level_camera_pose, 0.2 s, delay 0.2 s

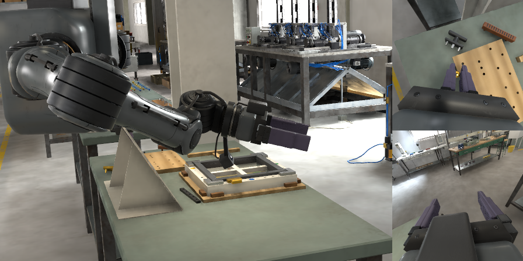R 188 245 1091, 96 26 -14, -15 0 -99, 94. L -300 494 2283, 14 86 48, 96 0 -27, 14. Base. Camera 575, -1 20 98, 100 6 0
R547561523596526486485500401094 L425624821514586548596500473014 B500500500

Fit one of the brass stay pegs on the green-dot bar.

L442621812519588544592500460000
